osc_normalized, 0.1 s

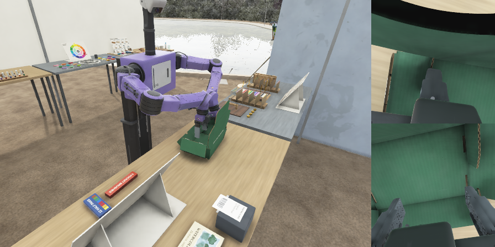R 435 -58 896, 0 0 -100, 0 -100 0, 90. L 496 100 865, 38 0 -93, 0 -100 0, 0. Base. Camera 833 -1007 1514, -41 77 -48, 88 48 3

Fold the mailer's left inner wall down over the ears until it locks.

[-0.052, -0.080, 0.024, 0.000, 0.000, 0.007, -0.09, 0.000, 0.000, 0.000, 0.000, 0.000, 0.000, 1.00, 0.000, 0.000, 0.000]
